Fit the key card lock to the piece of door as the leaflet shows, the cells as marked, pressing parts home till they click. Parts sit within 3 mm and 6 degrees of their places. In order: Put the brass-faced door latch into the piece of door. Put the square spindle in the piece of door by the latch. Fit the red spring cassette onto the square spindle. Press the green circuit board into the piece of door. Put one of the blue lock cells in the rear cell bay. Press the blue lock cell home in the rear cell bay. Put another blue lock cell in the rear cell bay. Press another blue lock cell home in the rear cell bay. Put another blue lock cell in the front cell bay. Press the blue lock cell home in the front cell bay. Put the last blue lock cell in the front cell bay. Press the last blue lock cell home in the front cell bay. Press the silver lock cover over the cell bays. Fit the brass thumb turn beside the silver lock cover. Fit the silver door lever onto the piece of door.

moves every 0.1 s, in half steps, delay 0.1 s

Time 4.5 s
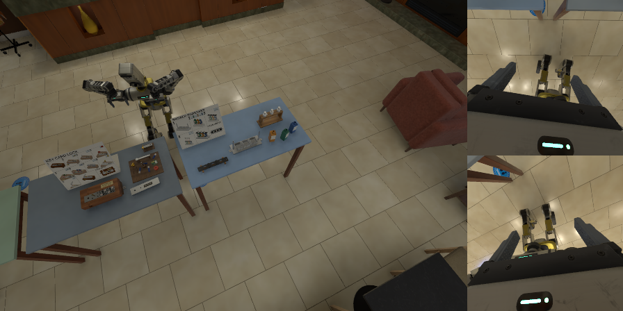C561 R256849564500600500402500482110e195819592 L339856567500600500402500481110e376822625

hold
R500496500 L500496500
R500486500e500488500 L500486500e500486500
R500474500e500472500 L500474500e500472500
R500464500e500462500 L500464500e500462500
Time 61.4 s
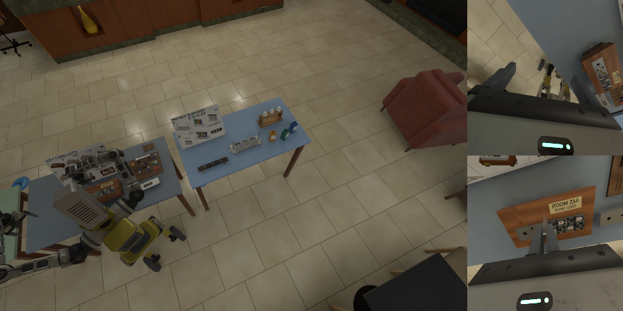C561 R232868387501600501592499539007e298808416 L188831312500600500544500590110e213798248

R438514407499500503500e426506441
R457526437
R478534467
R492526490
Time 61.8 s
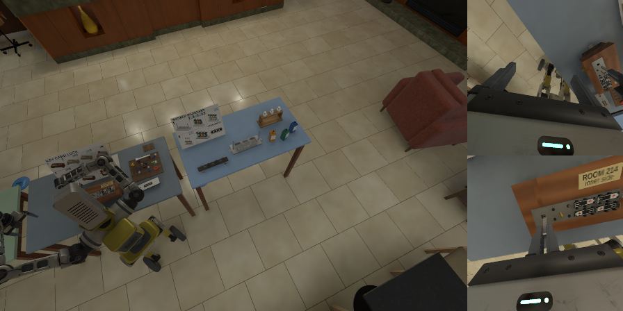C561 R223872373500600500592500539007e287809407 L188831312500600500544500590110e213798248

hold
hold
hold
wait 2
R499506504
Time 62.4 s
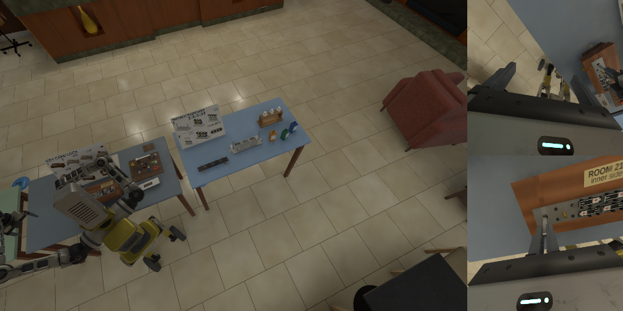C561 R222874372500600500592500539007e286811406 L188831312500600500544500590110e213798248

R500514506
R499520504501500497500
R500522500
R499526498500500500500
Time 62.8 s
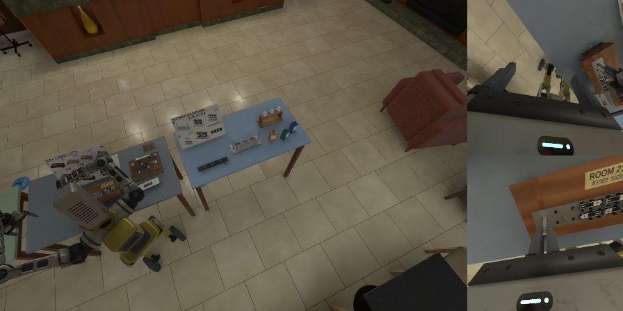C561 R222878373501600501592499539007e285812407 L188831312500600500544500590110e213798248

R500528500
R501528502
R501528502
R500526500
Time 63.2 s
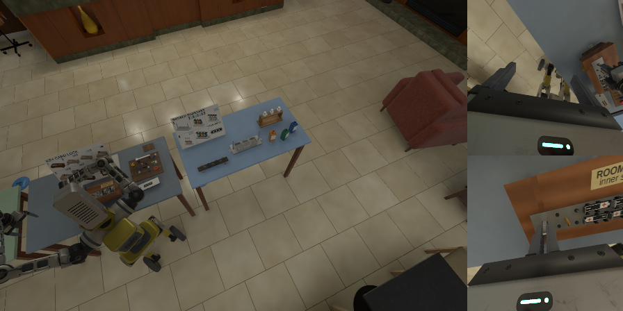C561 R222884373500600500592500539007e284815407 L188831312500600500544500590110e213798248

R500520500
hold
hold
R500502500
R500500500500500500512
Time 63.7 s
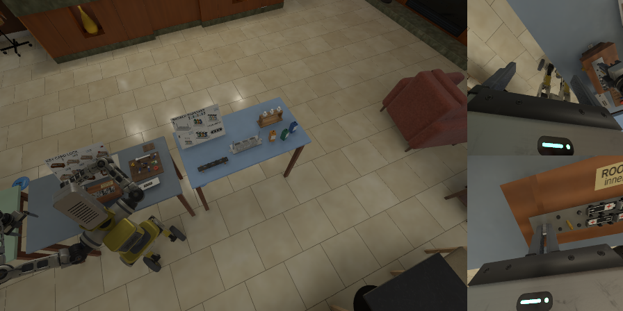C561 R222886373500600500592500539007e284816407 L188831312500600500544500590110e213798248

hold
hold
hold
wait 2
R500472500
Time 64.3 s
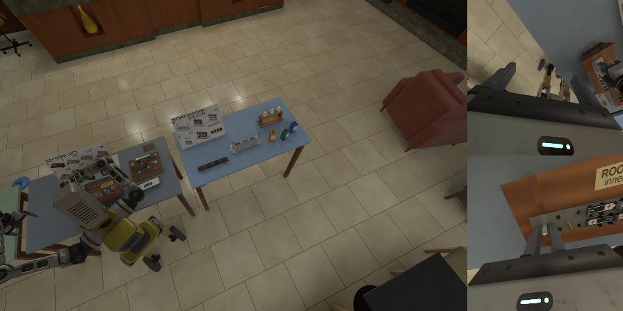C561 R222886373500600500592500539019e284816407 L188831312500600500544500590110e213798248

R506446504500500500503
R535452522500506500500e539466520
R568476542500510500503e564470543
R588496558500512500500e582482558
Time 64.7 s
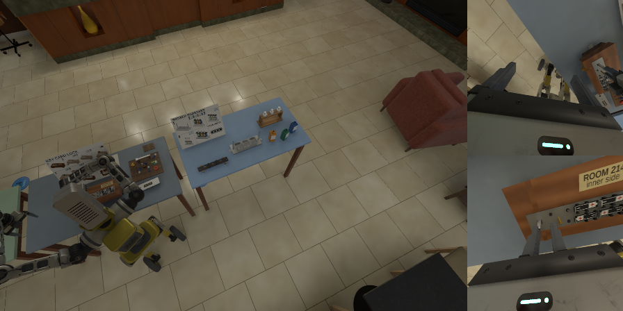C561 R229878378500600500594500535025e292810412 L188832312500600500544500590110e213798248

R598512563499514498503e591492561
R603518564499516498500
R603520564499516498504
R603520566500514500500
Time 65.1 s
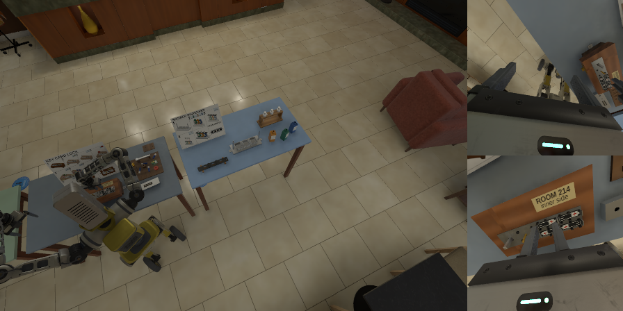C561 R251881392500600500597500525032e313810425 L188831312500600500544500590110e213798248

R603520566500514500503e614516535
R603520564501516497500
R603518564501516497503
R603520566499514498500
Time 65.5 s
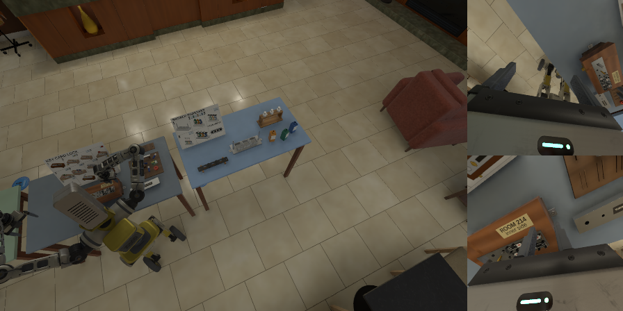C561 R270884404500600500599500515038e332813431 L188831312500600500544500590110e213798248

R603520566499514498503
R603520566501514497500
R603518566502516499504
R603518566502516499500
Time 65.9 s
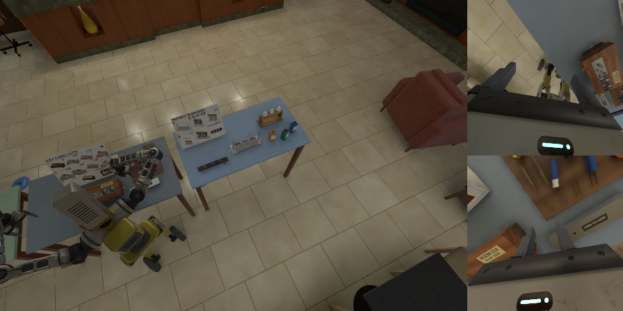C561 R295889420499600500600501503045e367831429 L188832312500600500544500590110e213798248

R605520565501514497503
R603520566501514497500
R604520568501516497503
R603520566499516498500
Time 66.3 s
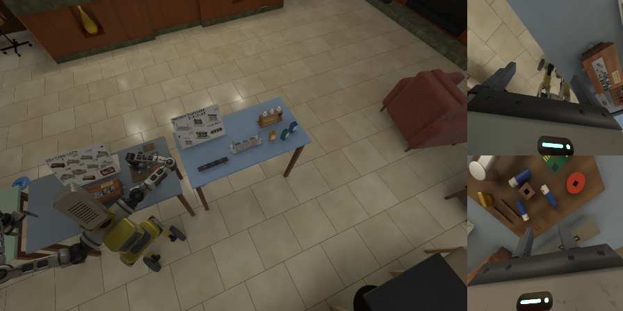C561 R315892432499600500600501493051e383844420 L188831312500600500544500590110e213798248

R596520562499514498500
R571524545501510497500
R541526528
R519518512501502497500
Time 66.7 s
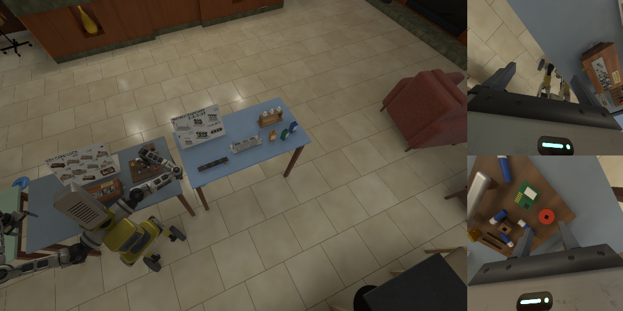C561 R332897443499600499599501484051e394854408 L188831312500600500544500590110e213798248

hold
hold
R501500502
R501504502
R497524499500502500500
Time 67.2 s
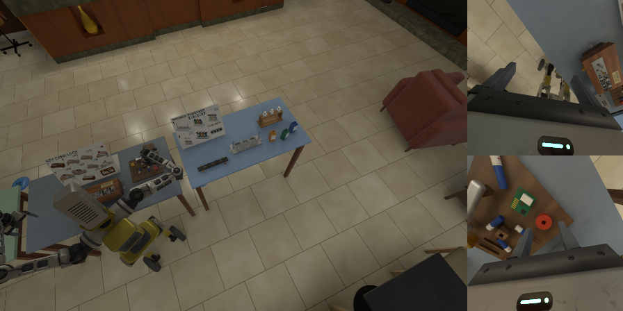C561 R333899444500600500599500484051e394854407 L188831312500600500544500590110e213798248

R493544498
R496548499
R500540500
R501522502
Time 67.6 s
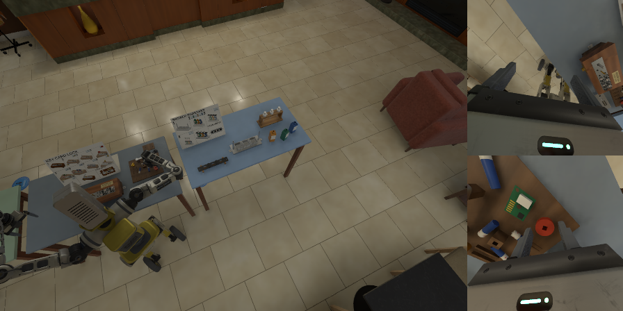C561 R332908444500600500599500483051e394853407 L188831312500600500544500590110e213798248

hold
hold
R499500498500500500460
R499500498500500500460
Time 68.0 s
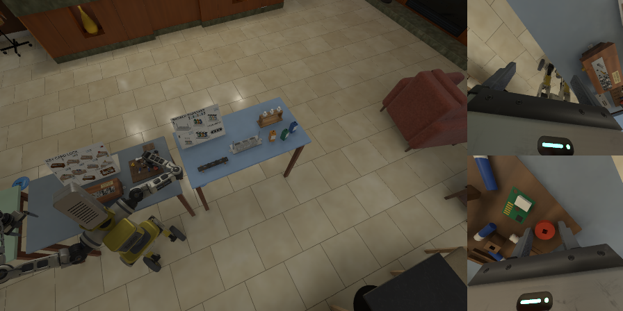C561 R332909444500600500599500483050e394853407 L188831312500600500544500590110e213798248

R500500500500500500463
hold
R500496500
R500482500
R500468500
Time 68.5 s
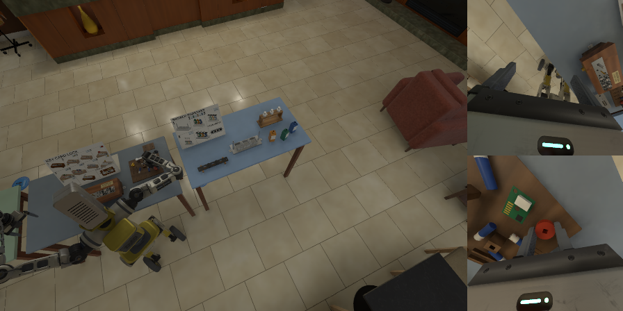C561 R332909444500600500599500483036e395853407 L188831312500600500544500590110e213798248

R500464500
R500468500
R500482500
hold
